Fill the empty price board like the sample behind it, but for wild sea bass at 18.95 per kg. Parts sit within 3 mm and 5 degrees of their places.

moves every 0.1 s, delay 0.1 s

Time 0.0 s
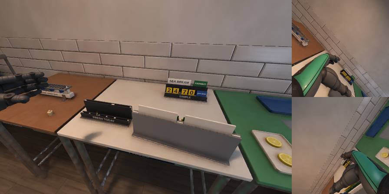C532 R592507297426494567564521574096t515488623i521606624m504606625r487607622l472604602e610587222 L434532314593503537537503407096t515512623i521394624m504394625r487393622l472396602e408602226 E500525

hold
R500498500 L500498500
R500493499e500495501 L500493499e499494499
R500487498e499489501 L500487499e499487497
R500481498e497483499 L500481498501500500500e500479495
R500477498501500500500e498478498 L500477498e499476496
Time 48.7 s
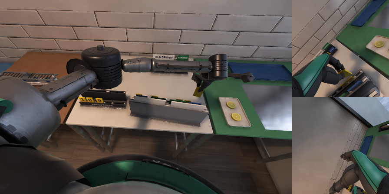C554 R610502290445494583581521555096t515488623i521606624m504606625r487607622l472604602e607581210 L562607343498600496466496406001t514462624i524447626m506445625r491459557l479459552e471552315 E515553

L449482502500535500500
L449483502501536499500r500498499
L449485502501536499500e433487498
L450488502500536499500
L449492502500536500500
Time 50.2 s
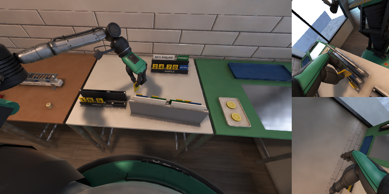C554 R610502290445494583581521555096t515488623i521606624m504606625r487607622l472604602e607581210 L487602346500600500419501558001t514462624i524447626m506445625r490457556l478459551e408547309 E515553

L449522502499536500500e504503502
L449526502499536501500
L450529502498535501500
L450531503498535501500
L453529502499534501500
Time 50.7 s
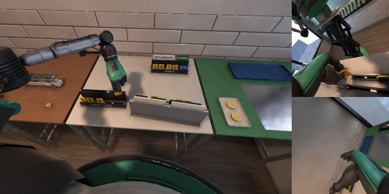C554 R610502290445494583581521555096t515488623i521606624m504606625r487607622l472604602e607581210 L462614347501600497467503594001t514462624i524447626m506445625r490457556l478459551e409549309 E515553

L457526502499530501500
L467525501499523501500
L479527501500514501500t503490497
L490523500500508501500
L496513500
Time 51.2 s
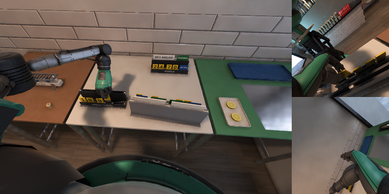C554 R610502290445494583581521555096t515488623i521606624m504606625r487607622l472604602e607581210 L445627348500600496506504600001t515462624i524447626m506445625r490457556l478459551e411552309 E515553

hold
hold
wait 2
L501501500500497500500
L501503499500494500500
L501504499499493500500e499499499
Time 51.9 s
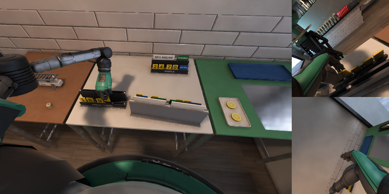C554 R610502290445494583581521555096t515488623i521606624m504606625r487607622l472604602e607581210 L445629348499600496507504600001t515462624i524447626m506445625r490457556l478459551e412553309 E515553

L501503499499494500500
L501503500
L500503500
L500505500
L500507500
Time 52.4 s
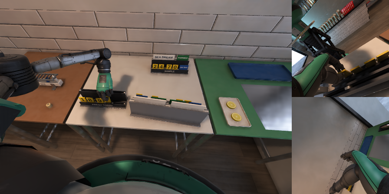C554 R610502290445494583581521555096t515488623i521606624m504606625r487607622l472604602e607581210 L445631348499600495499505600001t515462624i524447626m506445625r490457556l478459551e412554309 E515553

L500510500
L500511500
L500511499
L500509499
L500505500
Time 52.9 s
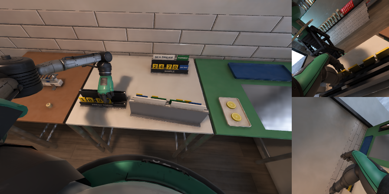C554 R610502290445494583581521555096t515488623i521606624m504606625r487607622l472604602e607581210 L445636347499600495499505600001t515462624i524447626m506445625r490457556l478459551e414556309 E515553

hold
L500501500
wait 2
L500500500t501495499i499502499m500502499
L500499500t501500500i500500501m500500501
L500498500t500501500i500499500m500499500
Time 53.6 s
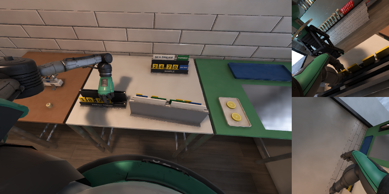C554 R610502290445494583581521555096t515488623i521606624m504606625r487607622l472604602e607581210 L445637347499600495499505600002t515462625i524446626m506445625r490457556l478459551e414556309 E515553

L500494499t500502500i500499500m500498500
L502483499501499500500t500502500i500496500m500498499
L505472499501496500500t500502500i500497499m500497500
L515466497500489500500t501506499i500491498m500494500r500502503l500501502
L526467496500480500500t500504499i500489499r500503504l500502505e490489497
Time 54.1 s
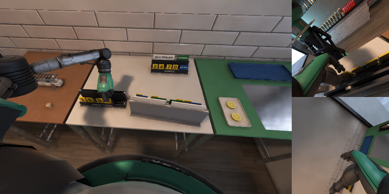C554 R610502290445494583581521555096t515488623i521606624m504606625r487607622l472604602e607581210 L447629347499600496495504600007t515466625i524446626m507442625r490457556l478459551e411554309 E515553

L536468495500473499500t500503500i500492500r500502506e491490498
L542470495501469499500e490492496
L545471494501467500500l501500502e490494495
L545472494501466500500r500500502e490494495
L545473494500466499500r500500502l501500502e491494495
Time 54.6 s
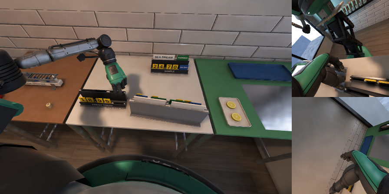C554 R610502290445494583581521555096t515488623i521606624m504606625r487607622l472604602e607581210 L466614345500600498449502586018t515470625i524437626m507437625r490459562l478461557e406549307 E515553

L545476494500466499500r500500502l500500502e492496495
L546481494501466500500r500500502e495496497
L546486494501466500500r500500502l500500501e497496499
L546489495501467500500
L546492495500467499500
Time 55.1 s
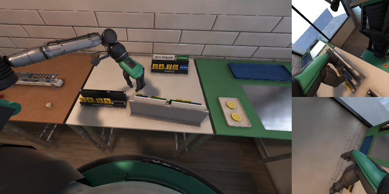C554 R610502290445494583581521555096t515488623i521606624m504606625r487607622l472604602e607581210 L489604342500600499410500543018t515470625i524437626m507437625r490460566l478461559e403547305 E515553

L546493494500466499500
L546493494501466500500
L546494494501467500500
L547495494501467500500
L547497494500466500500
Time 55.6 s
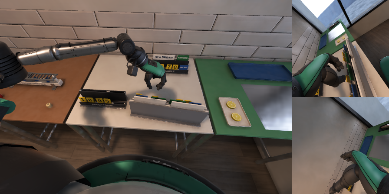C554 R610501290445494583581521555096t515488623i521606624m504606625r487607622l472604602e607581210 L512600339498600499401498486018t515470625i524437626m507437625r490460566l478461559e408546309 E515553

L547499495500466501500
L546503495500466501500e547506518
L546507495501466501500
L547512495501467500500
L547516495500467500500
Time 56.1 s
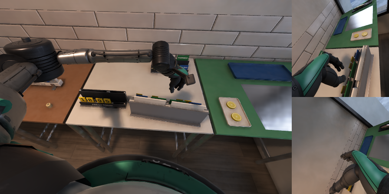C554 R610502290445494583581521555096t515488623i521606624m504606625r487607622l472604602e607581210 L534601336497600497425496434018t515470625i524437626m507437625r490460566l478461559e429549318 E515553

L546517495500467501500
L544516494500467501500
L540515495500470501500e562509489
L533515496500475501500
L522518498501483501500
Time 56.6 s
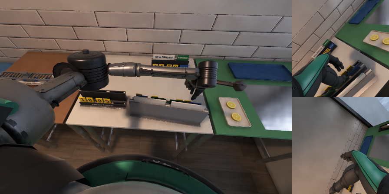C554 R610502290445494583581521555096t515488623i521606624m504606625r487607622l472604602e607581210 L556609334498600494470494405018t515470625i524437626m507437625r490460566l478461559e460556317 E515553

L512522498501491500500
L504516499
L501506500
L500500500500500500500
L500500500
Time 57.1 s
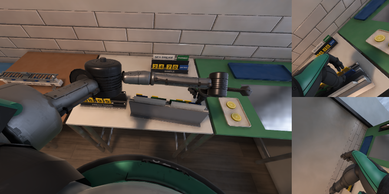C554 R610502290445494583581521555096t515488623i521606624m504606625r487607622l472604602e607581210 L561616333498600495482495402018t515470625i524437626m507437625r490460566l478461559e471559312 E515553

hold
hold
hold
hold
L500511500t500494500i500506500m500505500
L500521500
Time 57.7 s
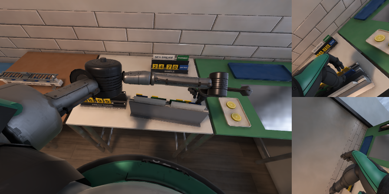C554 R610502290445494583581521555096t515488623i521606624m504606625r487607622l472604602e607581210 L561616333498600495482495402018t515470625i524437626m507437625r490460566l478461559e471560312 E515553

L500524500t500494500i500506500m500505500
L501517500t500494500i500506500m500505500
L500510500t500494500i500506500m500505500
Lt500494500i500506500m500505500
Lt501495499i499503499m500501500
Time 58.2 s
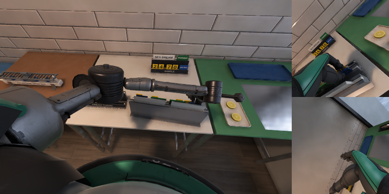C554 R610502290445494583581521555096t515488623i521606624m504606625r487607622l472604602e607581210 L561625333498600495482495402002t515462626i524445626m507445626r490460566l478461559e472563310 E515553

L500501500t501491497i499504498m499502499r500500499l500500499
Lt501487495i498505497m499503497r500500497l501500497
Li499504498
Lt501488496i499503498r500500497
L499493500i499503498m500502499r500500497l501500498e500495503
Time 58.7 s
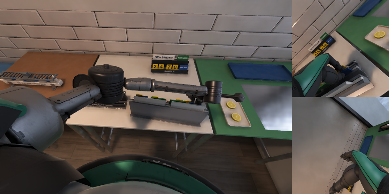C554 R610502290445494583581521555096t515488623i521606624m504606625r487607622l472604602e607581210 L561625333498600495482495402001t514462625i524447626m506446625r490460563l479461557e472563310 E515553

L499480500e499490506
L499464500i499504498r500500497l500500498e496484509
L497451499500503500500
L490449501500509500500t503488496i500502498m500504499r500500497l500500498
L479457503500518500500
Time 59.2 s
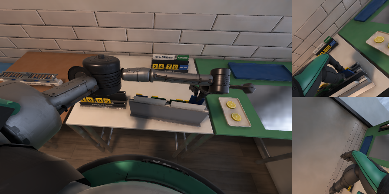C554 R610502290445494583581521555096t515488623i521606624m504606625r487607622l472604602e607581210 L560610333498600495479495402001t513462625i523449626m506444625r490460560l479461554e470558313 E515553

L469468504500525500500
L463475505501531500500i500501499r500499498l500499499e442485513
L460479505501534500500
L460480505500535499500
L460482505500534499500i499501498r499499499l500499499
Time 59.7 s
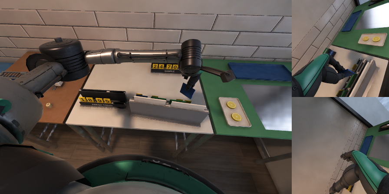C554 R610501290445494583581521555096t515488623i521606624m504606625r487607622l472604602e607581210 L544595335497600498436496423001t514462625i524449626m506445626r491459557l479460552e447550320 E515553

L460485505500534499500
L460490505500535500500
L460494506500535499500i499506498m499505498r500498499
L460498507500535499500
L460501507499534499500
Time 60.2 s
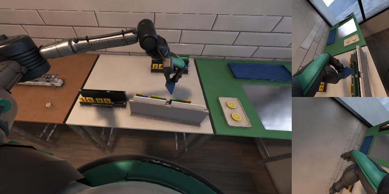C554 R610501290445494583581521555096t515488623i521606624m504606625r487607622l472604602e607581210 L524589338498600500404498473001t515461625i524445626m506445626r490457556l478459551e421546316 E515553

L460503506499534499500
L460504506499535499500
L460504506499535500500e490500494
L460504506499535500500
L460506506499535500500
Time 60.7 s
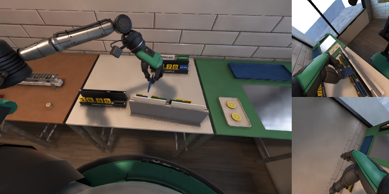C554 R610502290445494583581521555096t515488623i521606624m504606625r487607622l472604602e607581210 L504590341500600501405500532001t515461625i524446626m506445626r490457555l478459551e410546310 E515553

L460510506499535500500
L460514506499534500500
L460518506498535501500
L460522505498535501500
L461525505498535501500e509502505
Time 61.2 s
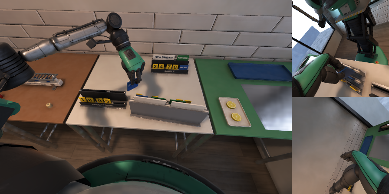C554 R610502290445494583581521555096t515488623i521606624m504606625r487607622l472604602e607581210 L484596344501600499441502581001t515461625i524446626m506445626r490457555l478459551e411548310 E515553

L460527506499534501500
L461526506499534502500
L464528505499531502500
L470532504499526501500
L478538503499519501500
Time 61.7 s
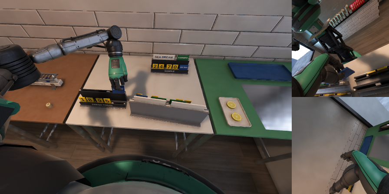C554 R610501290445494583581521555096t515488623i521606624m504606625r487607622l472604602e607581210 L465609346500600497493503600001t515461625i524446626m506445626r490457555l478459551e414549312 E515553

L488542501500511501500
L495539500500505501500t501490497i498507497m500505497l500499500
L498533500500502501500
L499522500e507505501
L500510500
